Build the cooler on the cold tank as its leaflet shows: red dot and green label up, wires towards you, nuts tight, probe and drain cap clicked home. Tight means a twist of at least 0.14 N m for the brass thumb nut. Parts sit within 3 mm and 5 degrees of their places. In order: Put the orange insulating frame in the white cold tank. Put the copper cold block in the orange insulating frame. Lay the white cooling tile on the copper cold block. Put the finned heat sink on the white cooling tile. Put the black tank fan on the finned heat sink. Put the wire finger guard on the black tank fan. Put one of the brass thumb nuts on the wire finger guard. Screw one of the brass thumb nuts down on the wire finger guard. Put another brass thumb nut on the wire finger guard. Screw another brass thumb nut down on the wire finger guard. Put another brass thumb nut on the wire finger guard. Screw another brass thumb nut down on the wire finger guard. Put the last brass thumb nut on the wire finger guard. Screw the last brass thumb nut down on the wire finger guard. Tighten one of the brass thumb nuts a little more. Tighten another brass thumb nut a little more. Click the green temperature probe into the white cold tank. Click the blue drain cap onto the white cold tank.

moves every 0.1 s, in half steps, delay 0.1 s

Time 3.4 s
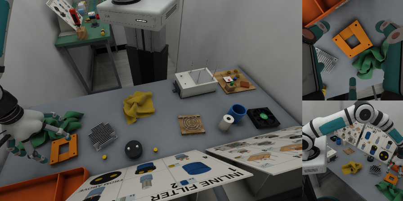C550 R403616303500600500464500593138t500423647i573477647m545562647r455562647l427477647e437491377

hold
R503498501500478500500t500498500i502499500m501502500r499502500l498499500
R508496497500454500500t500494500i505498500m503504500r497504500l495498500
R510496496500444500500t500494500i506498500m504505500r496505500l494498500
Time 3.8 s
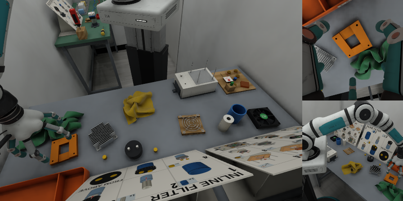C550 R404616303500600500450500586142t500421647i575476647m546564647r454564647l425476647e437491377

R508498497500444500500
R508500497500444500500
R508502497500446500500
R504520500500466500500
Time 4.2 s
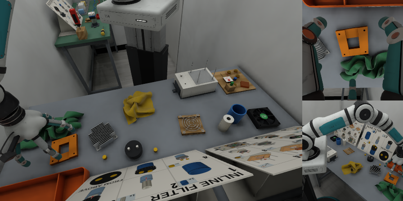C550 R406617301500600500419500559151t500417647i580474647m549568647r451568647l420474647e438492376

R501542502
R499554503
R498554501
R499554503
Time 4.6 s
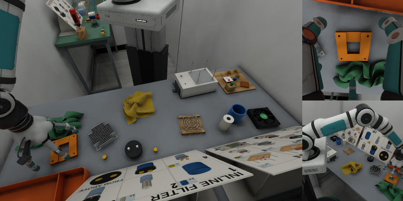C550 R406627301500600500416500555151t500417647i580474647m549568647r451568647l420474647e437499373

R499554503
R499554503
R499552503
R499548503
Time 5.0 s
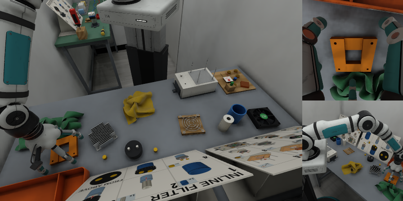C550 R406639301500600500416500555151t500417647i580474647m549568647r451568647l420474647e436508371

R499538503
R499520503
hold
hold
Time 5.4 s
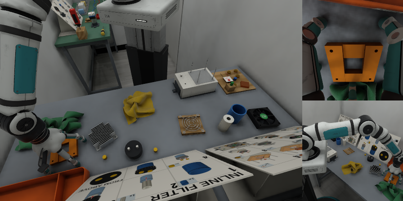C550 R406644301500600500416500555151t500417647i580474647m549568647r451568647l420474647e436512370

R499498503
R499496503t500503500i499500500l501500500
Rt500506500i496501500m497497500r503497500l504501500
Rt500509500i493502500m495494500r505494500l507502500
Rt500510500i491503500m494492500r506492500l510503500
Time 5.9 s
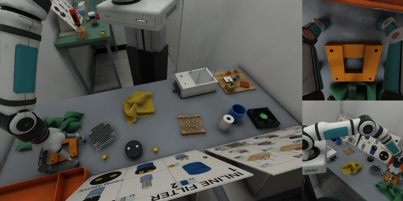C550 R406644301500600500416500555142t500423647i576475647m547565647r453565647l424475647e436512371

Ri490503500m494491500r506491500l510503500
Rt500505500i490503500m494491500r506491500l510503500
Rt500504500i490503500m494491500r506491500l510503500
Rt500505500i490503500m494491500r506491500l510503500
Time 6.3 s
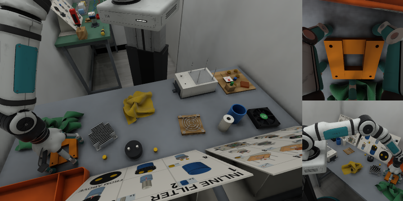C550 R406644301500600500416500555119t500431647i564479647m539554647r460554647l436479647e436512371

Rt500506500i490503500m494491500r506491500l511503500
Rt500507500i501500500m493491500r500501500l511504500
Rt500496500m501502500l506502500
Rt500501501i494503500m496495500r505495500
Rt500506500i486506499m492490499r509488499l511504499
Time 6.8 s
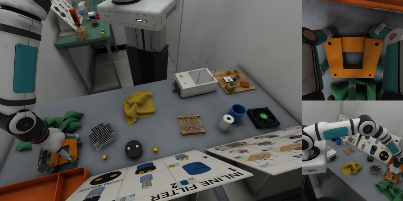C550 R406644301500600500416500555113t500433647i560480647m537550647r462552647l443481647e436512371

Rt500511500i482507498m488485498r512485498l516506498
Rl517506498
hold
Rr511486499
Rl516506498
hold
R499494503
R499470503
R499442503
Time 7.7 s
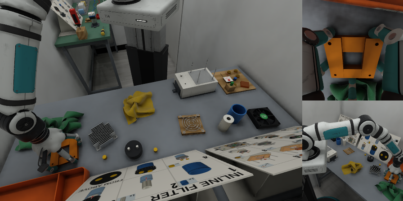C550 R406643301500600500416500555110t500435647i558479647m536549647r462551647l443481647e436510371

R498424501
R502422503502498499500
R517420508502488499500
R537422517500474500500i485508499l516507498
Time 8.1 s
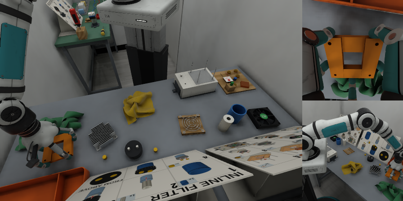C550 R406628301500600500416500554110t500435647i558479647m536549647r462551647l443481647e438497374

R563426529500456500500
R584430540500438500500
R597436545502426499500
R599442549502420499500
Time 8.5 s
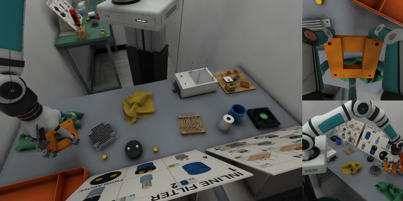C550 R421613307499600499402500519110t500435647i559480647m536549647r462551647l443481647e447478380

R596444555502416499500
R592442560502412499500
R586442569502410499500
R580442575502408499500i485509499m489487498
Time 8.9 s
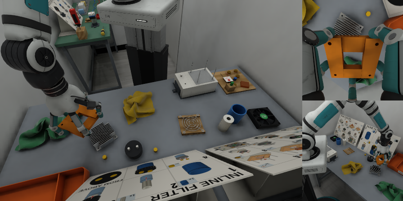C550 R442601319499600500409499458110t500435647i559480647m536549647r462551647l443481647e458463390

R574442581502408499500
R572442585502410499500
R568444590502414499500
R563444593502416499500
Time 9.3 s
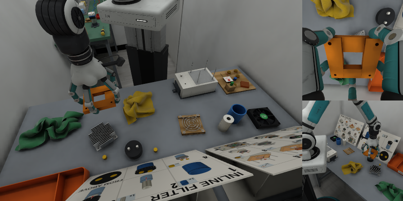C550 R458589335499600499455499411110t500435647i559480647m536549647r462551647l443481647e467449406

R560444595502420499500
R554446594502428499500
R544456578502444499500
R533466560502460499500
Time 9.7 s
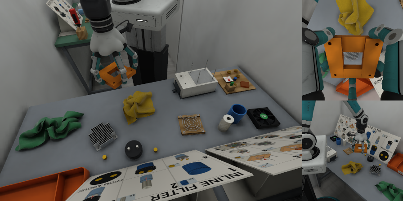C550 R471578354500600499509499400110t500435647i559480647m536549647r462551647l443481647e471440427

R517480534502478499500
hold
hold
hold
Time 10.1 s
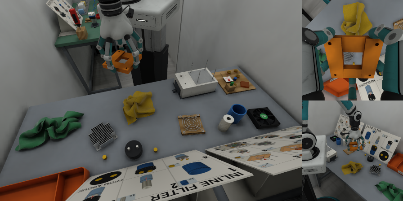C550 R474575360500600500522500403110t500435647i559480647m536549647r462551647l443481647e472439432

hold
R499498503
Ri486509499m488487499 B499501503
B497503512
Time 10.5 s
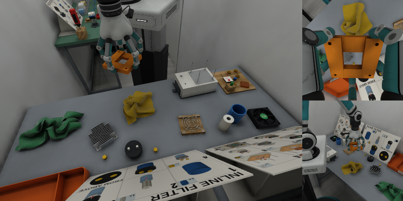C550 R475575360500600500522500403110t500435647i559480647m536549647r462551647l443481647e472439432

B495507525
B492510538
B488513550
B485516560
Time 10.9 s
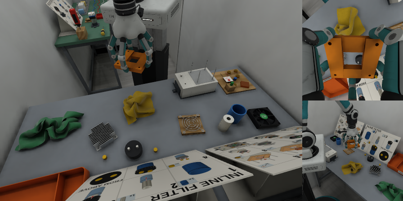C550 R490575362500600500532500405110t500436647i559480647m535550647r462551647l443481647e480439433

B484518568
B483519573
B482520577
B482520578
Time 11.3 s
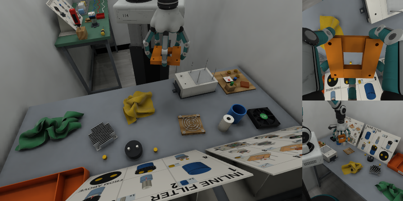C550 R522575370500600500552500414110t500436647i559480647m535550647r462551647l443481647e497439438

Rt499507500m489486498r512487499l516508498 B482519576
B483518571
B485517565
B487515556
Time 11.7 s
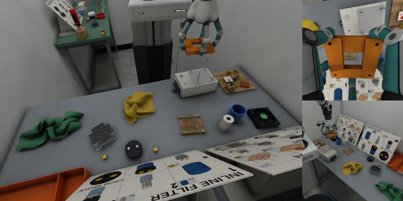C550 R551575386500600500569500427110t500436647i559480647m536549647r462551647l443482647e512439446

B489512546
B492509534
B496505520
hold
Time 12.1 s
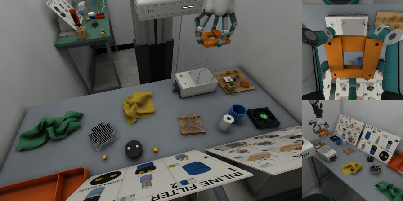C550 R564575396500600500576500435110t500436647i559480647m536549647r462551647l443482647e519439451

hold
hold
hold
hold
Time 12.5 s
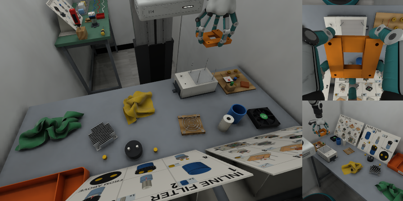C550 R564575395500600500576500435110t500436647i559480647m536549647r462551647l443482647e519439451

hold
Rt499507500i487509499m488486498r512486499
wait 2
R498500501
R498510501e500512500
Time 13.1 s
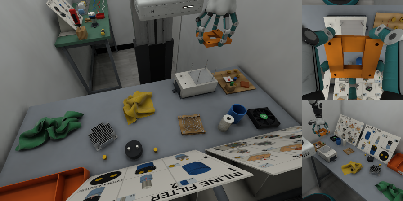C550 R564575395500600500576500435110t500436647i559480647m536549647r462551647l443482647e519439451

R498524501e500528500
R497540502e500540500
R497550502e504544495
R497552499e506544494
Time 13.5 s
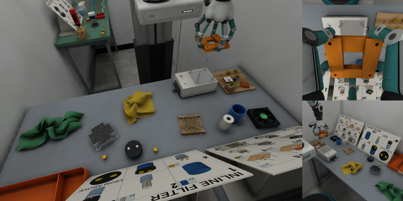C550 R564583396500600500576500435110t500436647i559480647m536549647r462551647l443482647e520447450

R497544499e502544499
R498542501e500544500
R497540502e498542501
R497538502e500542500
